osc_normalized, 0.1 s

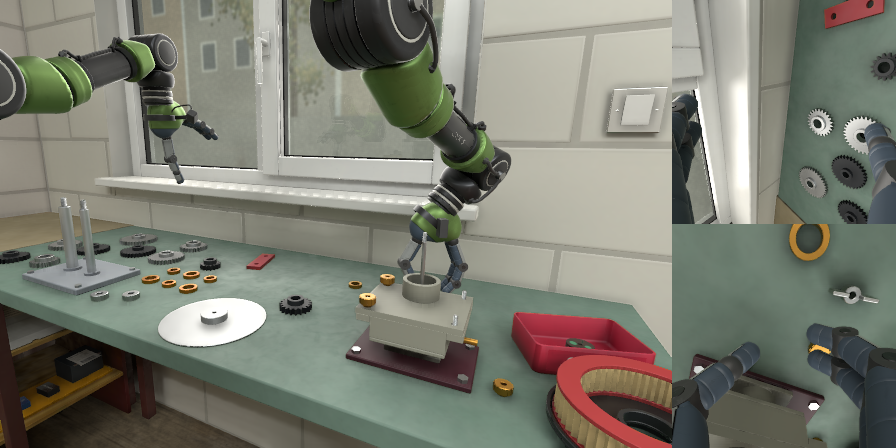R 532 -335 67, 0 0 -100, 46 -89 0, 37, tips 0 -28 146, 12 26 147, -12 26 147. L 563 260 288, 69 1 -72, -72 1 -69, 126, tips 0 75 145, 12 -74 147, -12 -74 147. Base. Camera -121 -441 315, 89 41 -21, 42 -91 2

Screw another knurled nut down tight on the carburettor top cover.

[-0.009, -0.038, -0.024, 0.000, 0.003, -0.214, 0.41, 0.000, 0.000, 0.000, 0.000, 0.000, 0.000, 0.000, 0.000, 0.000, 0.000, 0.000, 0.000, 0.000, 0.000, 0.000, -1.00, 0.000, 0.000, 0.000, 0.000, 0.000, 0.000, 0.000, 0.000, 0.000, 0.000, 0.000, 0.000]
